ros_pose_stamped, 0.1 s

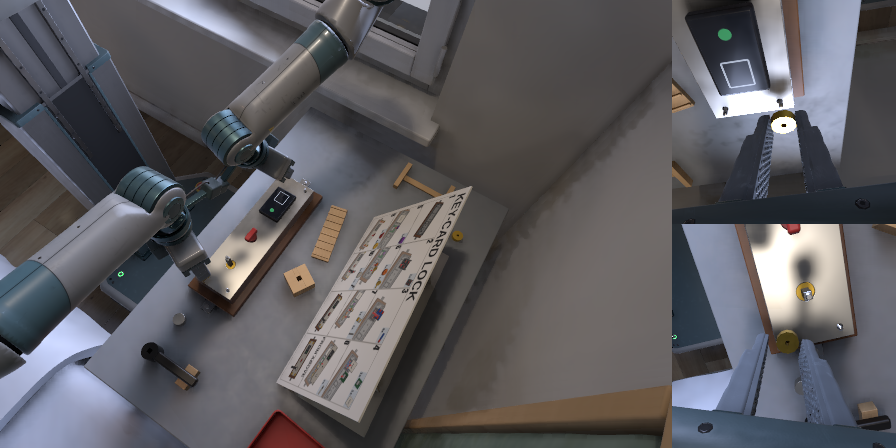R 357 -135 95, 0 0 -100, 93 -38 0, 32. L 360 142 89, 0 46 -89, -100 0 0, 24. Base. Camera 704 -260 852, -20 41 -89, 85 52 5
right_pose: {position: {x: 0.3574, y: -0.1349, z: 0.0946}, orientation: {x: -0.829, y: -0.559, z: 0.001, w: 0.002}}
right_gripper: {position: 0.0320}
left_pose: {position: {x: 0.3604, y: 0.1423, z: 0.0892}, orientation: {x: -0.687, y: 0.687, z: 0.167, w: 0.165}}
left_gripper: {position: 0.0238}
base: {forward: 0.0000, left: 0.0000, turn_left: 0.000}

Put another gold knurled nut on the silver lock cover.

right_pose: {position: {x: 0.3574, y: -0.1351, z: 0.0945}, orientation: {x: -0.829, y: -0.559, z: 0.002, w: 0.001}}
left_pose: {position: {x: 0.3603, y: 0.1418, z: 0.0869}, orientation: {x: -0.687, y: 0.687, z: 0.167, w: 0.165}}
left_gripper: {position: 0.0139}
base: {forward: 0.0001, left: 0.0000, turn_left: 0.000}
